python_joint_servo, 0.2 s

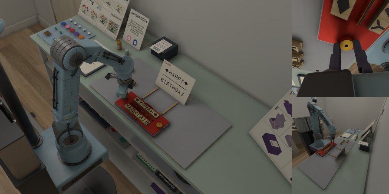R joints 18 7 19 130 -17 50 47, 396 -3 48, 0 -1 -100, -83 -56 0, 24. Torso joints 343. Camera -190 -774 1087, 46 49 -74, 73 -68 0
arm.servo_j([0.310, 0.127, 0.332, 2.275, -0.300, 0.865, 0.821])
arm.gripper.move(0.024)
torso.move(0.343)

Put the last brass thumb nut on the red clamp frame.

arm.servo_j([0.261, 0.129, 0.266, 2.270, -0.282, 0.862, 1.256])
arm.gripper.move(0.015)
